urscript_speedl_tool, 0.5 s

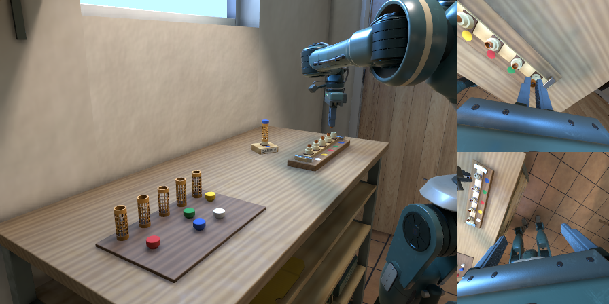R 661 16 1158, 0 100 0, 100 0 9, 110. L 395 291 1335, 1 100 0, 9 0 100, 11. Base. Camera 392, 0 29 96, 100 0 0

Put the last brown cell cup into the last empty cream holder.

speedl(in_tool([0.000, 0.000, 0.000, 0.00, 0.00, 0.00]), a=5) # right
rq_move(0) # right
speedl(in_tool([-0.020, 0.017, 0.027, 0.00, 0.00, 0.00]), a=5) # left
rq_move(232) # left
set_base([0.000, 0.000, 0.000])
